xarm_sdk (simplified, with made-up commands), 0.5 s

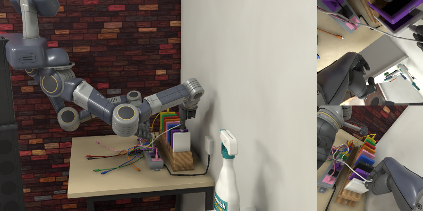R 582 -247 189, -2 14 -99, 41 91 12, 0, tips 15 38 124, 16 54 126, 7 45 63, -10 43 56, -22 41 51. L 426 -249 192, -20 -96 19, 2 19 98, 9, tips 17 -30 106, 17 -65 108, 6 -43 74, -10 -40 66, -22 -39 59. Base. Camera -228 -1751 739, 41 88 -26, 91 -42 -1
right.set_servo_cartesian([582.4, -247.2, 188.7, 173.0, -4.2, 156.3])
right.set_gripper_position(0)
right.move_thumb(14.9, 37.5, 124.0)
right.move_index(16.3, 53.8, 125.7)
right.move_middle(6.5, 45.1, 63.0)
right.move_ring(-10.0, 42.6, 55.8)
right.move_little(-21.8, 41.2, 50.7)
left.set_servo_cartesian([426.2, -249.5, 192.4, 79.0, -0.9, -11.4])
left.set_gripper_position(82)
left.move_thumb(17.5, -29.9, 106.1)
left.move_index(17.5, -65.0, 107.7)
left.move_middle(5.9, -43.2, 73.7)
left.move_ring(-9.8, -40.1, 65.7)
left.move_little(-21.6, -39.4, 59.5)
base.move(0.0, 0.0, 0.0)

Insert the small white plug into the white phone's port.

right.set_servo_cartesian([580.9, -246.4, 185.2, 172.6, -1.0, 159.2])
right.move_thumb(16.2, 49.1, 120.3)
right.move_index(18.3, 42.1, 121.2)
right.move_middle(6.5, 45.1, 62.8)
right.move_ring(-10.5, 42.1, 56.4)
right.move_little(-21.4, 41.3, 50.7)
left.set_servo_cartesian([426.7, -249.6, 192.2, 79.0, -0.9, -11.4])
left.move_thumb(17.4, -29.8, 106.2)
left.move_index(16.9, -64.8, 107.5)
left.move_middle(5.8, -43.7, 73.7)
left.move_ring(-9.8, -40.1, 65.3)
left.move_little(-21.4, -39.5, 59.5)
base.move(-0.3, -0.2, 0.0)
